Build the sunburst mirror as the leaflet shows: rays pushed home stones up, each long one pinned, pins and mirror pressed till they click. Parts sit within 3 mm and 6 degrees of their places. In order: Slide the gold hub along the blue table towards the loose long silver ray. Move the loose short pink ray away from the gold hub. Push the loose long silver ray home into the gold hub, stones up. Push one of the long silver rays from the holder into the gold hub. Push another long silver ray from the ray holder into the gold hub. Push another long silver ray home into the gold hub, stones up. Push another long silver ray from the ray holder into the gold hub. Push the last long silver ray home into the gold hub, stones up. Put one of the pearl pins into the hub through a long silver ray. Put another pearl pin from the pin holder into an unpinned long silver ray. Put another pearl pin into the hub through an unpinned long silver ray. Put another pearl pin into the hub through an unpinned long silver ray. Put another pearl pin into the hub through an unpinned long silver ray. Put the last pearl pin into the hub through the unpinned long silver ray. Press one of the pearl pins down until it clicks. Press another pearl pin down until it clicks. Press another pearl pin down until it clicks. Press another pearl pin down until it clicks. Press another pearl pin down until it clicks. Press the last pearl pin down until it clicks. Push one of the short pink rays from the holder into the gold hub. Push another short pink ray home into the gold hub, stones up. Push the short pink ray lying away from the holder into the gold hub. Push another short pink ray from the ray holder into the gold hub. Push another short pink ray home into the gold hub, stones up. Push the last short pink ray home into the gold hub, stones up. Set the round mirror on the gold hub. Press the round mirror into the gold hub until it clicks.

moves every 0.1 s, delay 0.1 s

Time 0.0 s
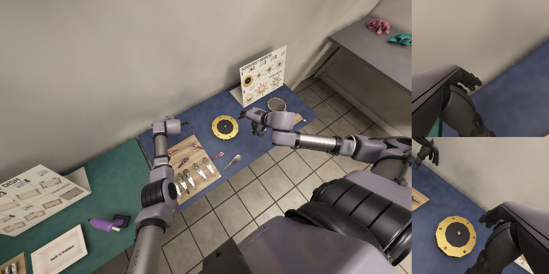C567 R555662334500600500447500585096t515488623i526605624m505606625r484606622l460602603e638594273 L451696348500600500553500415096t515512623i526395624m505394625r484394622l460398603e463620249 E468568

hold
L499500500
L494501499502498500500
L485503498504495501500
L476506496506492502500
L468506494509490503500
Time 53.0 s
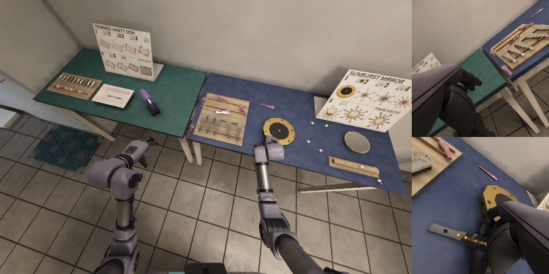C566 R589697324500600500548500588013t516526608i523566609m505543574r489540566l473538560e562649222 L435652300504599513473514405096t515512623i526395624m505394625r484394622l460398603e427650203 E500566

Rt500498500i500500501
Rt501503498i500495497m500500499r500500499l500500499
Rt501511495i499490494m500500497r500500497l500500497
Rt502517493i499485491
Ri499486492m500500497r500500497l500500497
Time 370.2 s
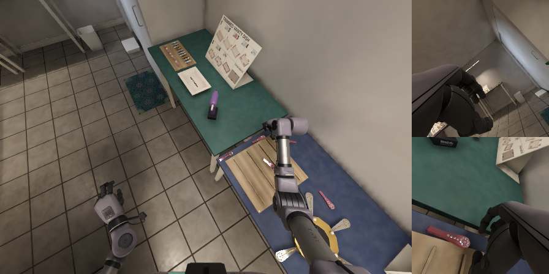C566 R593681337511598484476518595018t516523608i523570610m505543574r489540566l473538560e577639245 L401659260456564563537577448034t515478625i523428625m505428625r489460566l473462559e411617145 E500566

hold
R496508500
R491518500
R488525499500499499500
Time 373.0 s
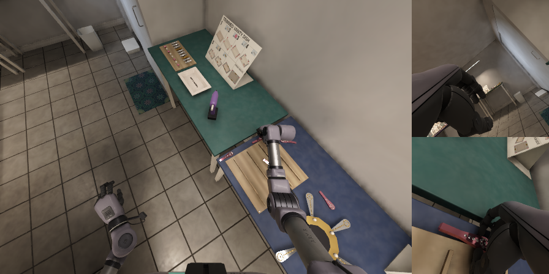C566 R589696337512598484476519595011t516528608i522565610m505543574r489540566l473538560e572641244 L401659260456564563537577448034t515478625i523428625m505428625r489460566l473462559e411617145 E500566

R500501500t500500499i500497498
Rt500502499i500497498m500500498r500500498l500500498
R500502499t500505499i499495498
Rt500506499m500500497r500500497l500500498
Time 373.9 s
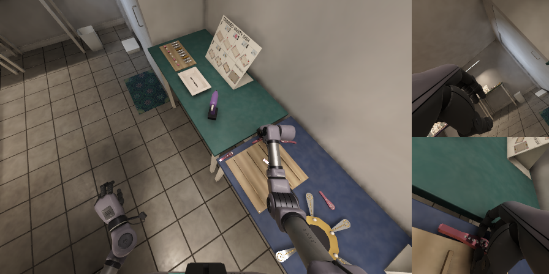C566 R589696337512598484476519595009t515528608i522562610m505543570r489541562l473538556e572641244 L401659260456564563537577448034t515478625i523428625m505428625r489460566l473462559e411617145 E500566

hold
Rt501510497i499490495m500501498r500500499l500500499
R500497499
R500491499t502511496i499489494r500500498l500500499
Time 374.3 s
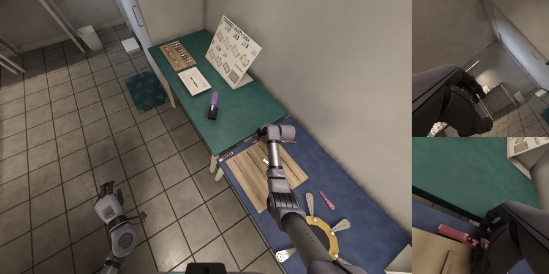C566 R589696337512598484476519595009t515528608i522561610m505544568r488541561l473539555e572641244 L401659260456564563537577448034t515478625i523428625m505428625r489460566l473462559e411617145 E500566

R501483500t502512496i499487493m500500499l500500499
R501476500
R500473500t503511497i499485492m500500499r500501499l500501499
R501473499t503511496i499485490m500500499l500501499
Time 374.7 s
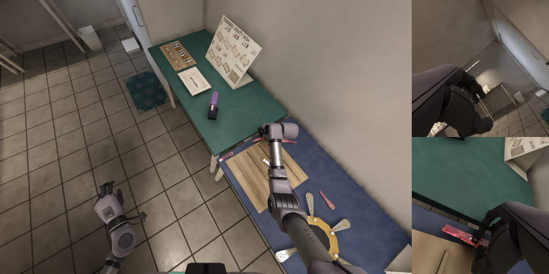C566 R589689336513598484476519595007t515531607i522562611m505544567r488541559l473539554e573641243 L401659260456564563537577448034t515478625i523428625m505428625r489460566l473462559e411617145 E500566

R508480496502502502500
R521492491504503503500t503513496i499483489m500500499r500500499l500500499
R534503485507505505500
R543508481509507507500i499482487m500500499l500500499
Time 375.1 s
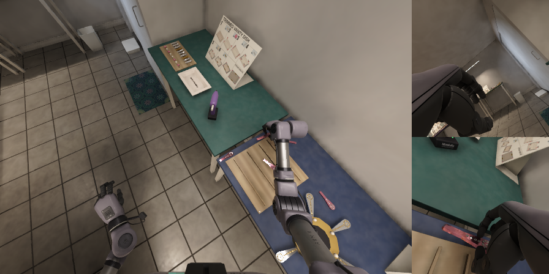C566 R593681334510599487478515596007t515531607i522562612m505544566r488542558l472539553e579641240 L401659260456564563537577448034t515478625i523428625m505428625r489460566l473462559e411617145 E500566

R543508481509506506500t503514495i499481486m500500499r500501499
R531505487507504504500
R516503493505503503500t503515495i499480485m500501499l500501499
R506502497
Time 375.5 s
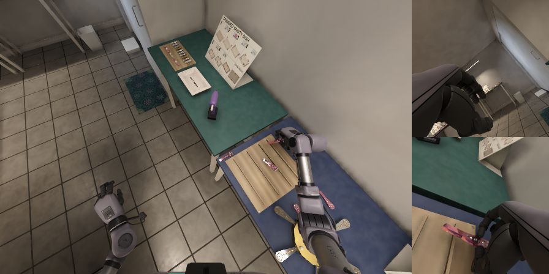C566 R610684328501600498485502599007t515531607i522562612m505544564r488543557l472539552e597639226 L401659260456564563537577447034t515478625i523428625m505428625r489460566l473462559e411617145 E500566

hold
hold
hold
B495498493
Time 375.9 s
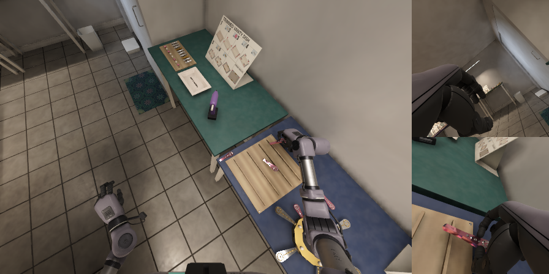C566 R611685327500600500487500599007t515531607i522562612m505545564r488543557l472540551e599638224 L401659260456564563537577448034t515478625i523428625m505428625r489460566l473462559e411617145 E500566

B486494481
B476490466
B467486453
B459484443
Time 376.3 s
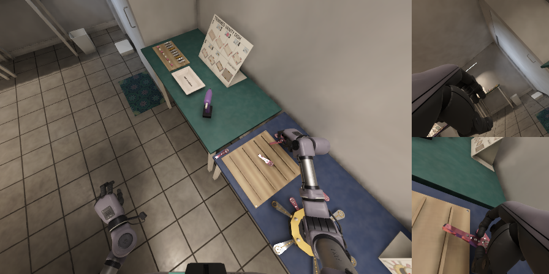C566 R613688324500600500488500599007t515531607i522562612m505545564r488543557l472540551e599642221 L402663260456564563536577447034t515478625i523428625m505428625r489460566l473462559e410621144 E500566

Rt503514496i499479484m500500499r500500499 B452482434
B449481429
B448480428
B449481429
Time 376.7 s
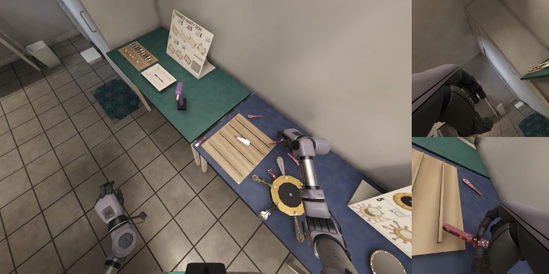C566 R613685318500600500489500599007t515531607i522561612m505545563r488543556l472540551e597639215 L400659257457564564535577446034t515478625i523428625m505428625r489460566l473462559e407617141 E500566

B453483434
B459485442
B468487454
B477490467
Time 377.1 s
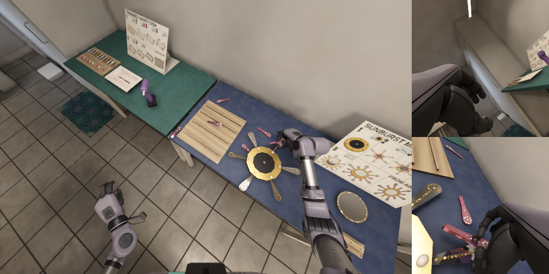C567 R613688321500600500490500599007t515531607i522561612m505545563r488543556l472540551e597642218 L401663260457564564535577446034t515478625i523428625m505428625r489460566l473462559e407620145 E500566

B487494481
hold
hold
hold
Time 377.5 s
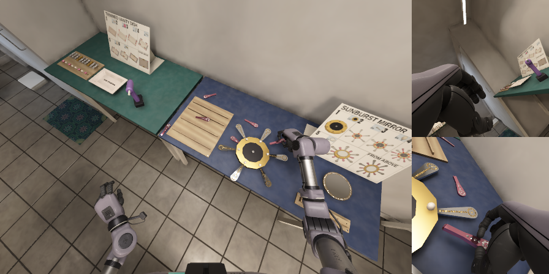C565 R609685329500600500487500599007t515531607i522561612m505545563r488543556l472540551e595639226 L398659264456564563537577447034t515478625i523428625m505428625r489460566l473462559e407617149 E500566

Ri498480483
hold
hold
R500502499504498502500
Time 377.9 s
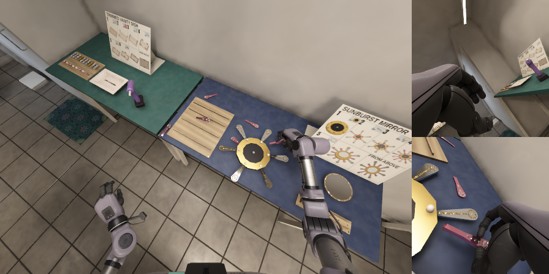C566 R611686329500600500486500599007t515531607i522561611m505545563r488543556l472540551e599640226 L401660262456564563537577448034t515478625i523428625m505428625r489460566l473462559e411618147 E500566

R500505498508496505500
R500510495515493510500
R499513495520491514500
R501513494519492514500
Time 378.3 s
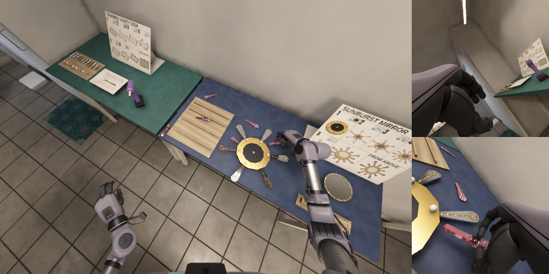C566 R611688329492599513481486597007t515530608i522561611m505545563r488543556l472540551e604638220 L401660262456564563537577448034t515478625i523428625m505428625r489460566l473462559e411618147 E500566

R502512496515494511500
R501512498509496507500
R499511500
R498507500501500501500
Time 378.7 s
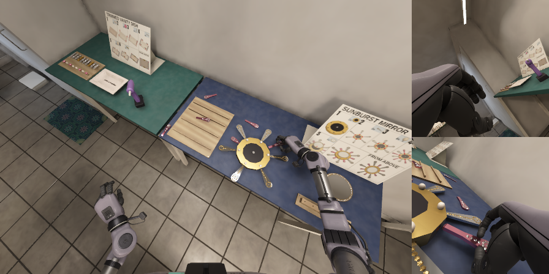C566 R611693327474591532476462589007t515530608i522561611m505545563r488543556l472540551e610634217 L401660262456564563537577448034t515478625i523428625m505428625r489460566l473462559e411618147 E500566

R499503500
hold
hold
hold
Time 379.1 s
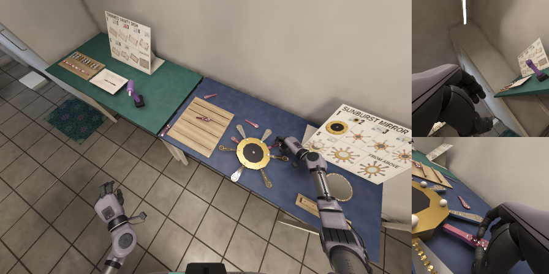C566 R610695328474591533476461589007t515530608i522561611m505545563r488543556l472540551e609635218 L401660262456564563537577448034t515478625i523428625m505428625r489460566l473462559e411618147 E500566

hold
R499500500498500498500
R497500500497500497500
Rt504515496i499480482
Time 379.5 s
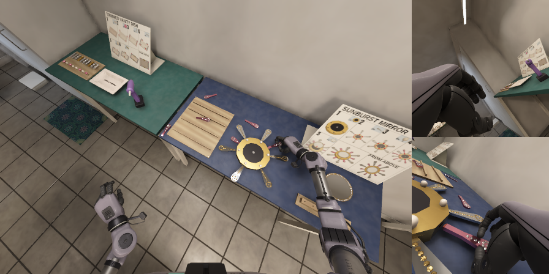C566 R610695328475592531476463590007t515530608i522561611m505545563r488543556l472540551e609635218 L401660262456564563537577448034t515478625i523428625m505428625r489460566l473462559e411618147 E500566

hold
hold
hold
Rt503518493i498481485
